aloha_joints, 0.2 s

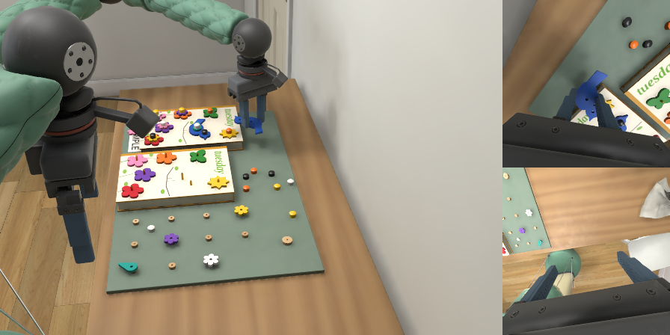R joints 148 79 -111 120 -61 115 -134, 494 -474 342, 0 0 -100, 0 -100 0, 110. L joints 106 41 -103 98 101 -85 -11, 813 181 77, 0 0 -100, -91 -41 0, 35. Torso joints 446. Camera 595 -1037 775, 14 82 -56, 98 -18 -1
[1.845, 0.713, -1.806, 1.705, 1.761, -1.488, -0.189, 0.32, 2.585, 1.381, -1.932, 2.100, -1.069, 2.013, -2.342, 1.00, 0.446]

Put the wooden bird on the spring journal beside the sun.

[1.860, 0.712, -1.822, 1.738, 1.772, -1.469, 0.023, 0.22, 2.585, 1.382, -1.933, 2.101, -1.070, 2.013, -2.342, 1.00, 0.446]
